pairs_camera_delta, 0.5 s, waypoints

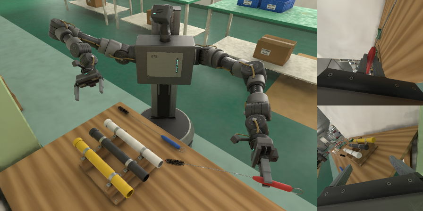R -320 -52 919, 20 83 -53, -95 29 9, 110. L 321 224 592, -21 68 -70, 14 73 67, 16. Camera 689, 0 -77 -64

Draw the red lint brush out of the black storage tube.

R: position x=+0 y=+0 z=+0 | L: position x=-96 y=-68 z=+24 rotation rx=-0.4 ry=+9.2 rz=+5.7 grip=-16
